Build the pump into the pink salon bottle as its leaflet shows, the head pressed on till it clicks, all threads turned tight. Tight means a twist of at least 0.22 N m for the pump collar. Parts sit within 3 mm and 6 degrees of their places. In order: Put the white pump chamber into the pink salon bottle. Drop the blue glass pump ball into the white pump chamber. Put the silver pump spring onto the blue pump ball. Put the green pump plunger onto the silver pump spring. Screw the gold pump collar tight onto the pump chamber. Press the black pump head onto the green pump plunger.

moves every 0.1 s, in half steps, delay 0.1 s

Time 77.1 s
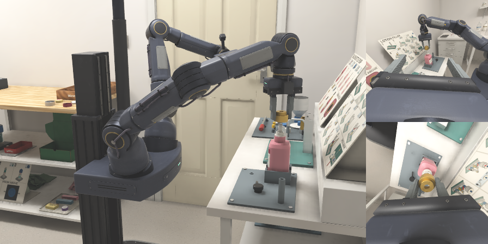C515 R576576545500600500598500517042e504541524 L553541648518507402404522484110e470510689

hold
hold
R496518499
R496536501
R498540500
R498536500
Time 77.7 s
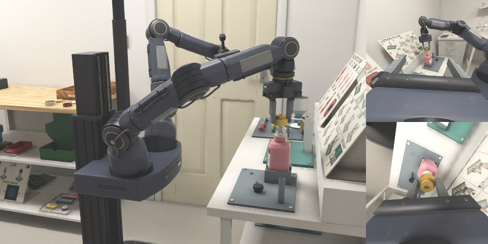C515 R576580545500600501598500517042e504542522 L553541647518507402404522484110e470510689

R498530500
R498526498
R498524498
R498522500500506498500
R498512500500544500500
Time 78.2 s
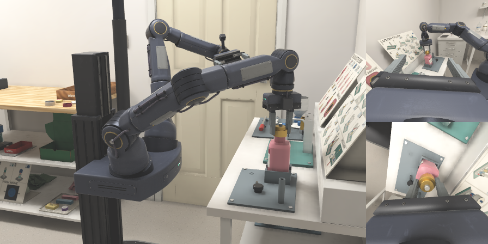C515 R576588545500600501598500517042e503545519 L553541647518507402404522484110e470510689

R498504498500582500500
R498500500500600500500
R498500500500604500500
R498500500500604500500
R496500501500602500500
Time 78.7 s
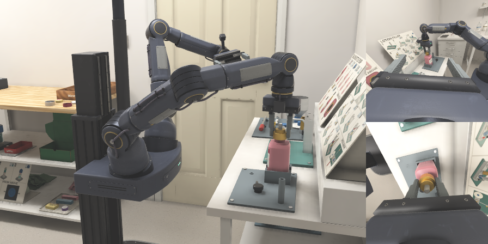C515 R576591545500600500586500449042e502543520 L553541647518507402404522484110e470510689

R496500501500604500500
R496500501500602502500
R498500500500602502500
R498500500502604500500
R496502501502602500500
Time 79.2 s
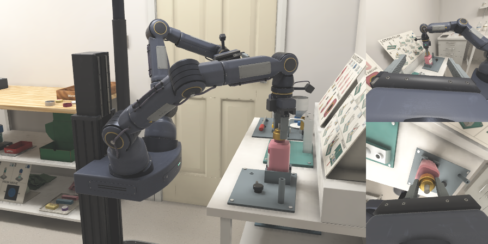C515 R576591545500600500505500400042e501539523 L553541647518507402404522484110e470510689

R496502501500602500500
R498502500500604502500
R498502500502604502500
R496502501502604500500
R496502501500602500500
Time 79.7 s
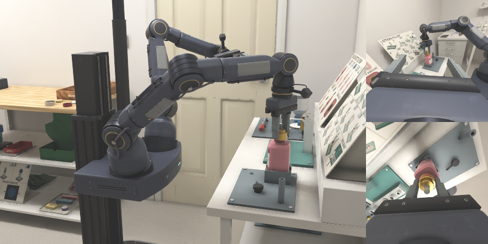C515 R576591544500600500420500439042e500536525 L553541647518507402404522484110e470510689

R498502502500604500500
R498502502500602500500
R498502500502602500500
R498502500502604500500
R498502500500604502500
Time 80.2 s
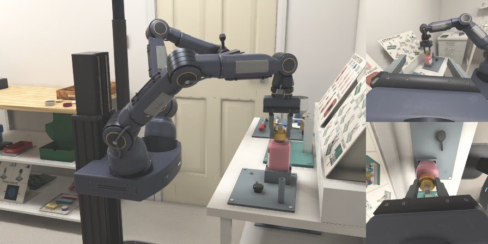C515 R576591544501600500405501532042e499532529 L553541647518507402404522484110e470510689

R498502500500598502500
R498502500500558500500
R496502501500522500500
hold
R498502500
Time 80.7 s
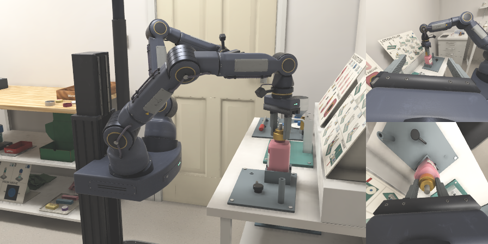C515 R576591544501600500445500583042e499530532 L553541647518507402404522484110e470510689

R498502500500498500510
hold
hold
hold
hold
hold
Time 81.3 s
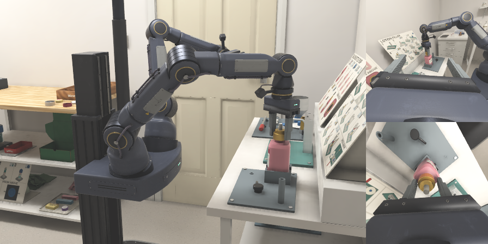C515 R576592545501600500445500583052e499530532 L553541647518507402404522484110e470510689

R498498498500492500500
R498498500500456500500
R498498500500418500500
R498498500500400500500
R498500498500398500500
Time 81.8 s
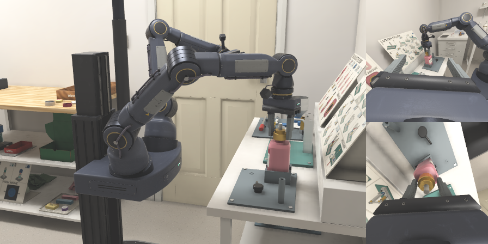C515 R576591545500600500421500561052e499531530 L553541648518507402404522484110e470510689

R498498498500396500500
R498498498500396500500
R498498500500396500500
R498500500500394500500
R498500500500396500500
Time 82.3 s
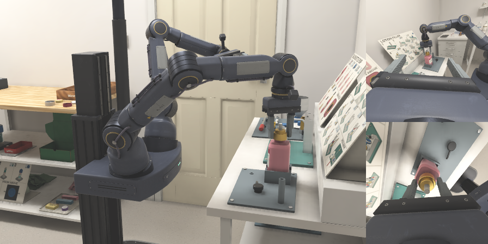C515 R576591545500600500405500469052e500535527 L553541647518507402404522484110e470510689

R498498498500398498500
R498498498500398498500
R498498500500396500500
R498500500500398500500
R498500500500396500500
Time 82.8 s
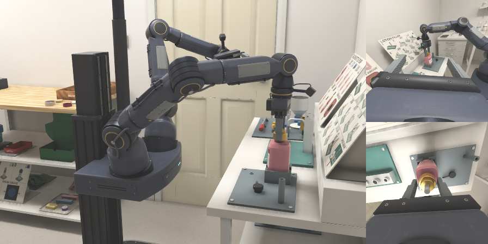C515 R576591545500600500473500404052e501538523 L553541647518507402404522484110e470510689

R498498500500398500500
R498498498500398500500
R498498498500394500500
R498500500500396500500
R498500500500398500500
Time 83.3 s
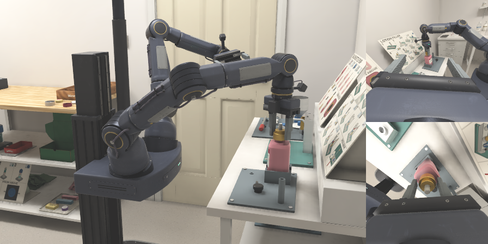C515 R576591545500600500557500418052e502542520 L553541647518507402404522484110e470510689

R498498498500398500500
R498498500500398500500
R498498500500398500500
R498498498500396500500
R498500498500406500500
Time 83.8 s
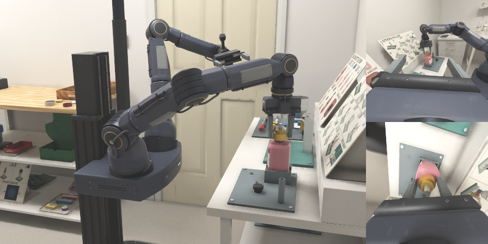C515 R576591545500600500599500512052e503545518 L553541647518507402404522484110e470510689

R498500500500442500500
R498498500500478500500
hold
R498498500500500500485
hold
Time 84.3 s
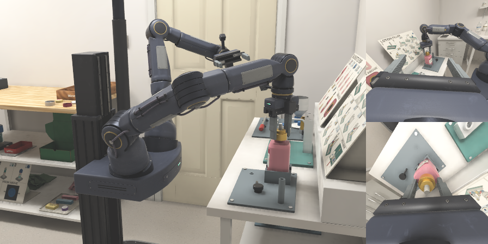C515 R576591545500600500583500555052e504547518 L553541647518507402404522484110e470510689

hold
hold
hold
hold
R498500498500500500492
hold
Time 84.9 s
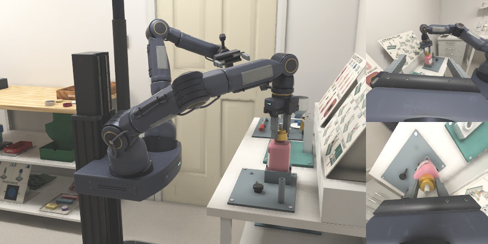C515 R576591545500600500583500555042e504547518 L553541647518507402404522484110e470510689

hold
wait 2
R498500500500544500500
R498500500500588500500
R496500501500602500500
R496500501500600500500
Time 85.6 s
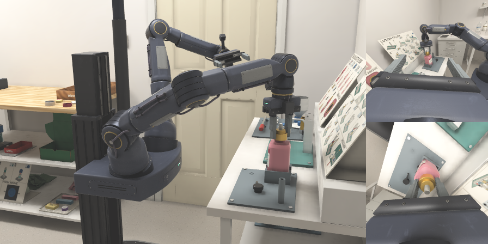C515 R576592545500600500597500525042e504546518 L553541647518507402404522484110e470510689

R498500500500604500500
R498500500500602500500
R496500501500604502500
R496500501502604502500
R496500501502604500500
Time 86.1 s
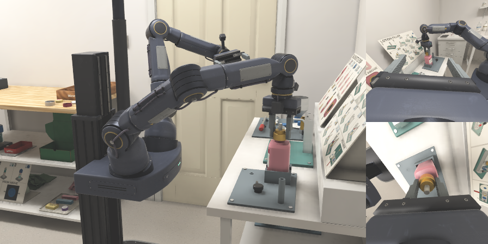C515 R576592545501600500582499443042e502542520 L553541647518507402404522484110e470510689

R496500501500604502500
R496500501500604502500
R496500501502602500500
R496500501502604500500
R496500501502604502500
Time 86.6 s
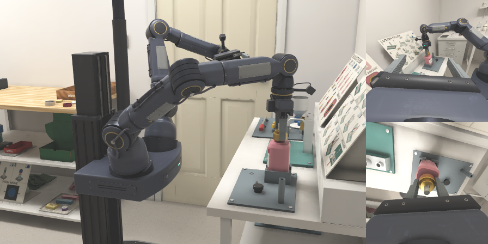C515 R576592544501600500489500401042e501538523 L553541647518507402404522484110e470510689

R498500502502604502500
R498500502502604500500
R498500502500604500500
R498500500500604500500
R498500500502602500500
